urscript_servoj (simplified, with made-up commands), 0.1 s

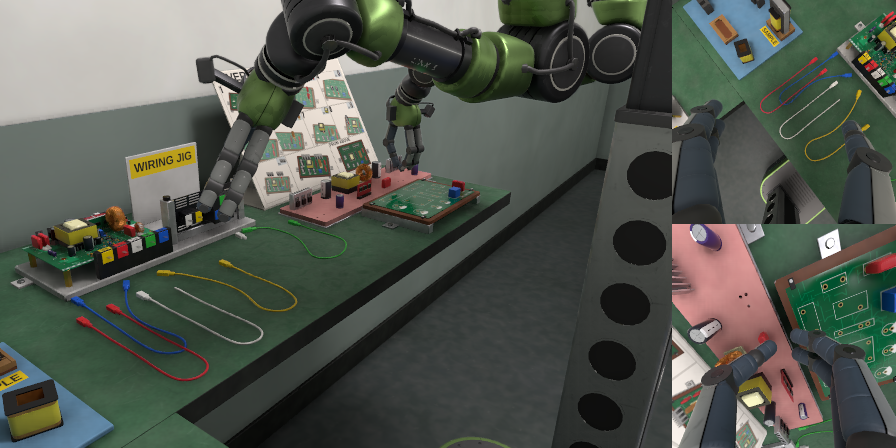R joints -11 -14 104 -20 -56 -146, 427 -182 77, -2 1 -100, -96 29 2, 15, tips 0 -17 145, 12 15 147, -12 15 146. L joints 70 -21 128 45 -95 64, 282 489 214, 30 40 -87, 73 -68 -6, 126, tips 0 75 145, 12 -74 147, -12 -74 147. Torso joints 837. Base. Camera -206 908 418, 56 -74 -37, -80 -60 1
right: servoj([-0.1951, -0.2466, 1.8136, -0.3558, -0.9743, -2.5404])
right: rq_move(225)
right: set_thumb([0.000, -0.017, 0.145])
right: set_index([0.012, 0.015, 0.147])
right: set_middle([-0.012, 0.015, 0.146])
left: servoj([1.2212, -0.3643, 2.2255, 0.7829, -1.6562, 1.1239])
left: rq_move(0)
left: set_thumb([0.000, 0.075, 0.145])
left: set_index([0.012, -0.074, 0.147])
left: set_middle([-0.012, -0.074, 0.147])
set_torso([0.837])
set_base([0.000, 0.000, 0.0000])

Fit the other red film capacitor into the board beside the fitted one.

right: servoj([-0.1516, -0.1845, 1.7232, -0.1426, -0.8506, -2.9178])
right: set_thumb([0.000, -0.017, 0.146])
right: set_index([0.012, 0.016, 0.147])
